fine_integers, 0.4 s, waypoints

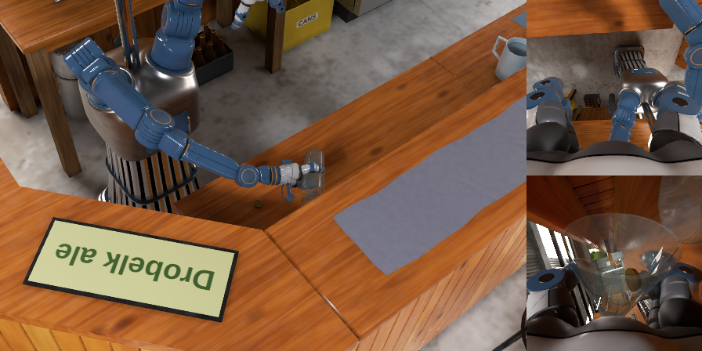R 698 222 132, 46 88 -14, -32 1 -95, 60, tips 0 -41 115, 16 42 117, -15 41 117. L 396 209 566, 0 0 -100, 0 -100 0, 115, tips 0 72 116, 15 -71 117, -15 -71 117. Camera 1545 -707 1755, -46 39 -80, 61 79 4
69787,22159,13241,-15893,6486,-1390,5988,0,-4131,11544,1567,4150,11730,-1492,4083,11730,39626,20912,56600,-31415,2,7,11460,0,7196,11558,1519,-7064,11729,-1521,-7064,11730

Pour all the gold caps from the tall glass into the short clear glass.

70121,21738,13771,-15259,7060,-510,4504,0,-2537,11178,1529,2598,11443,-1529,2617,11436,39581,20913,56618,-31413,7,-12,11460,0,7196,11558,1519,-7065,11729,-1521,-7064,11730
